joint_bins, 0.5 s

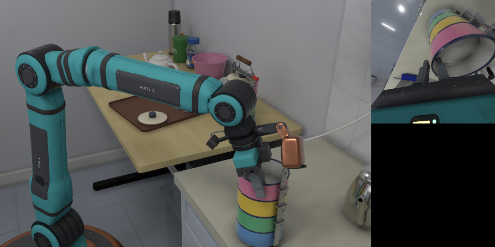R joints 39 2 92 4 67 -12, 607 -426 182, 30 -16 -94, 47 88 0, 20. Base. Camera 286 -1158 753, 17 87 -45, 98 -20 -1

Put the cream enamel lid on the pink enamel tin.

122 116 111 129 157 125 53 128 128 128
